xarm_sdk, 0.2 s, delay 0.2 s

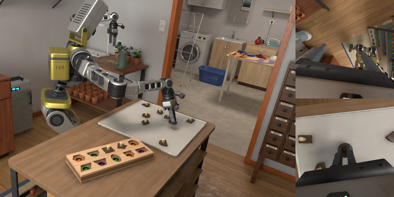R 500 -497 67, 27 -25 -93, -68 -73 0, 14. L 377 437 288, 0 0 -100, 0 -100 0, 110. Base. Camera -206 -1641 690, 39 84 -36, 92 -37 13
right.set_servo_cartesian([500.1, -497.1, 66.6, -180.0, -22.0, -42.9])
right.set_gripper_position(111)
left.set_servo_cartesian([377.4, 437.4, 288.4, 180.0, 0.0, 0.0])
left.set_gripper_position(850)
base.move(0.0, 0.0, 0.0)

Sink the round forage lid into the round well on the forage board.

right.set_servo_cartesian([434.9, -533.1, 96.7, -180.0, -22.0, -42.7])
right.set_gripper_position(1)
left.set_servo_cartesian([377.3, 437.4, 288.5, 180.0, 0.0, 0.0])
